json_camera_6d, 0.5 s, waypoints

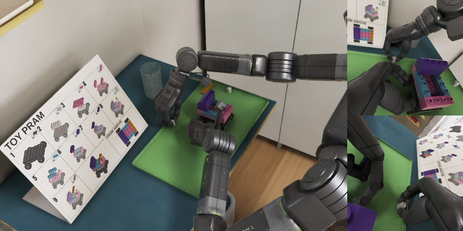R -6 20 1395, 8 69 72, -71 55 -45, 8, tips 15 33 124, 24 56 126, 7 55 125, -10 40 62, -21 40 56. L 113 34 1344, 41 -7 91, 90 15 -40, 44, tips 16 -17 125, 24 -77 125, 7 -77 125, -10 -40 66, -21 -39 59. Base. Camera 1034, -8 -70 -71
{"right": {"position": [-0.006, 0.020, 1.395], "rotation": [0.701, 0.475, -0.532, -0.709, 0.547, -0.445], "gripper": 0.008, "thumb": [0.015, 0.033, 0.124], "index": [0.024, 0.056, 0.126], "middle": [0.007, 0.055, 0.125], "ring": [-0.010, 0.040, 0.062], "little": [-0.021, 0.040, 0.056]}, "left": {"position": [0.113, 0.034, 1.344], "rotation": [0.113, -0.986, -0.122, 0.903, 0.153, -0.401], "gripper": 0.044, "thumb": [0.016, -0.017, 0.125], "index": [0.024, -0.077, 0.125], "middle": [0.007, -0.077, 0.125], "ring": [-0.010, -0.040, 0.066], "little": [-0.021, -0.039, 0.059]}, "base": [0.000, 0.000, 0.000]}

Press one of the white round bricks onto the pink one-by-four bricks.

{"right": {"position": [-0.006, -0.002, 1.372], "rotation": [0.630, 0.525, -0.572, -0.773, 0.498, -0.393], "gripper": 0.000, "thumb": [0.017, 0.045, 0.121], "index": [0.023, 0.049, 0.124], "middle": [0.006, 0.051, 0.123], "ring": [-0.010, 0.041, 0.058], "little": [-0.021, 0.041, 0.053]}, "left": {"position": [0.113, 0.037, 1.347], "rotation": [0.117, -0.986, -0.116, 0.905, 0.154, -0.396], "gripper": 0.044, "thumb": [0.009, -0.018, 0.124], "index": [0.024, -0.077, 0.125], "middle": [0.007, -0.077, 0.125], "ring": [-0.010, -0.040, 0.065], "little": [-0.021, -0.039, 0.059]}, "base": [0.000, 0.000, 0.000]}
